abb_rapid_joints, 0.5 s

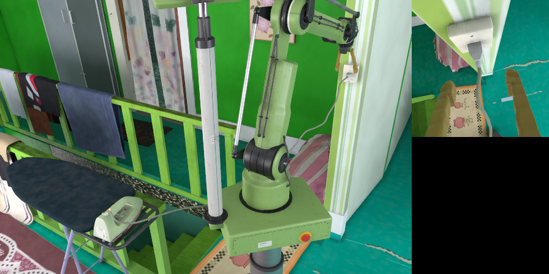R joints 49 18 109 2 65 -4, 576 -605 1226, 28 -28 -92, -70 -71 0, 74. Torso joints 317. Camera -1053 367 1908, 86 -13 -50, -19 -98 -7
MoveAbsJ [48.8,17.5,109.0,1.8,65.4,-4.4], vmax, fine, tool0;
g_MoveTo 74.1;
Set_torso [317.0];

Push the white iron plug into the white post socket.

MoveAbsJ [48.8,16.9,106.9,1.4,70.6,-4.6], vmax, fine, tool0;
g_MoveTo 80.5;
